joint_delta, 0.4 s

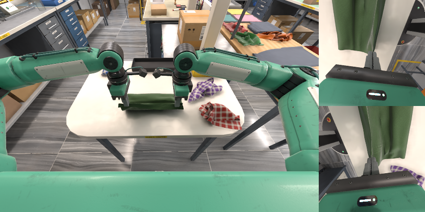R joints 83 31 -78 117 93 -100 -5, 459 -79 81, -8 0 -100, 100 1 -8, 2. L joints 91 43 -86 121 97 -94 -11, 458 147 86, -7 -1 -100, -100 0 7, 2. Torso joints 525. Base. Head 0 52. Camera 130 0 488, 61 0 -79, 0 -100 0

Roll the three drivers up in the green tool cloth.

R530484480401559496429498 L505470505396551466434498 T505 B500500500
